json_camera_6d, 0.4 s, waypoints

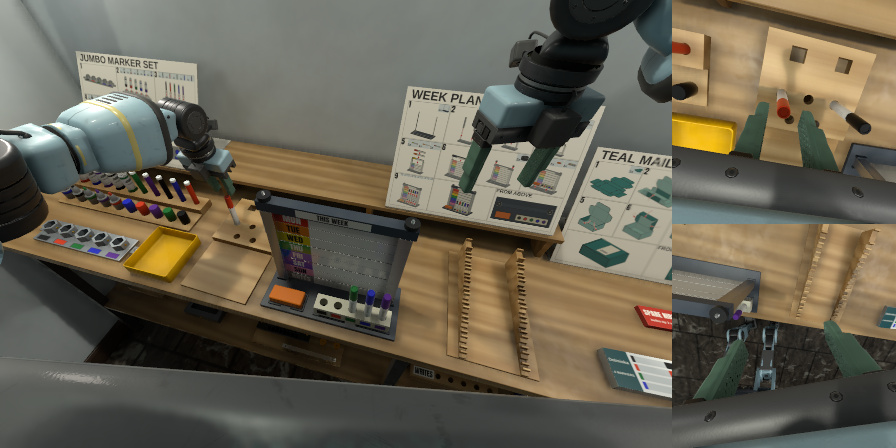R 226 -62 387, 1 67 74, 99 -11 9, 80. L -292 -93 715, 5 54 84, 96 22 -20, 32. Base. Head 4 48. Camera 626, 0 -67 -74
{"right": {"position": [0.226, -0.062, 0.387], "rotation": [-0.140, -0.732, 0.667, 0.990, -0.107, 0.090], "gripper": 0.080}, "left": {"position": [-0.292, -0.093, 0.715], "rotation": [0.292, -0.814, 0.502, 0.955, 0.221, -0.197], "gripper": 0.032}, "base": [0.000, 0.000, 0.000], "head": [0.068, 0.837]}

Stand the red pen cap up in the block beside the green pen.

{"right": {"position": [0.227, -0.062, 0.387], "rotation": [-0.140, -0.732, 0.667, 0.990, -0.107, 0.090], "gripper": 0.080}, "left": {"position": [-0.291, -0.064, 0.746], "rotation": [0.283, -0.817, 0.502, 0.958, 0.215, -0.190], "gripper": 0.032}, "base": [0.000, 0.000, 0.000], "head": [0.067, 0.837]}
